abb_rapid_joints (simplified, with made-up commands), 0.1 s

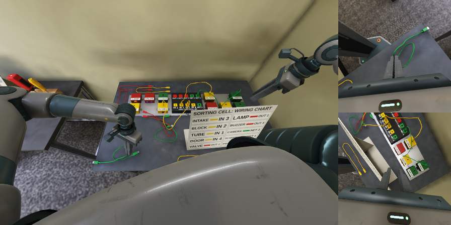R joints 110 113 -99 131 -86 89 -14, 318 -537 1095, 20 14 -97, 55 -84 -1, 28. L joints 79 23 -112 128 -95 86 -118, 317 133 904, -27 27 -93, 71 70 0, 2. Torso joints 812. Base. Head -19 58. Camera 118 -25 1522, 49 -17 -85, -33 -95 0
T_ROB_R: MoveAbsJ [110.2,113.3,-99.0,131.5,-85.9,88.5,-13.9], v10, fine, tool0;
T_ROB_R: g_MoveTo 27.8;
T_ROB_L: MoveAbsJ [79.0,23.0,-112.3,128.0,-95.0,86.2,-118.3], v10, fine, tool0;
T_ROB_L: g_MoveTo 2.5;
Set_torso [812.4];
Set_base [0.0,0.0,0.0];
Set_head [-19.0,58.4];

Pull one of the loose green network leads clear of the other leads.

T_ROB_L: MoveAbsJ [75.2,16.9,-114.4,123.2,-97.7,86.5,-120.5], v300, fine, tool0;
T_ROB_L: g_MoveTo 0.0;
Set_base [0.0,-0.1,0.0];
